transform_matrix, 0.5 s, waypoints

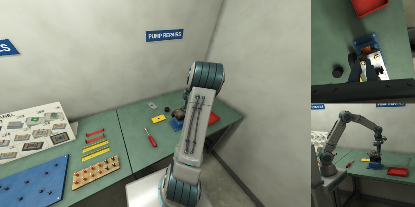R 484 -319 176, -1 -1 -100, -98 20 0, 12. Base. Head -20 41. Camera 2 120 726, 71 -26 -66, -35 -94 0
matrix: -0.200 -0.980 -0.006 0.484 -0.980 0.200 -0.007 -0.319 0.008 0.004 -1.000 0.176; gripper: 0.012
base: 0.000 0.000 0.000
head: -0.354 0.715

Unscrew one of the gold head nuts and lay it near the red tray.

matrix: -0.163 -0.987 -0.003 0.484 -0.987 0.163 -0.003 -0.316 0.004 0.002 -1.000 0.175; gripper: 0.027
base: 0.000 0.000 0.001
